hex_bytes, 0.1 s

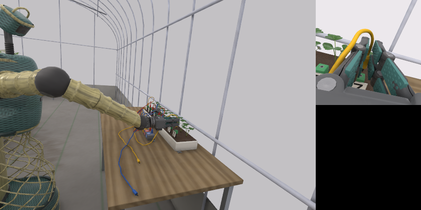R 146 325 985, 94 1 35, 35 0 -94, 10. Base. Camera 498, 2 23 97, 100 -10 0

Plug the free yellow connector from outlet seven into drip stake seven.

7D67FE800800800800FFF800800800
